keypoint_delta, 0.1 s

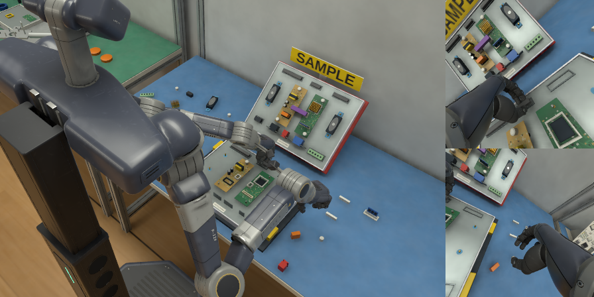R 266 1026 727, 0 100 0, 80 0 60, 25, tips 15 27 124, 24 67 125, 6 67 125, -10 40 66, -21 39 59. L 157 1123 995, 0 100 0, -71 0 -71, 7, tips 16 -34 124, 24 -57 125, 7 -56 125, -10 -43 56, -22 -42 51. Base. Camera 1978, 1 73 68, 100 -1 0

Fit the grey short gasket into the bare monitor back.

R500500500t500500501l499500500 L500504500506500506496500495t501490497i499505498m499505498r500500500l500500500 B500500500
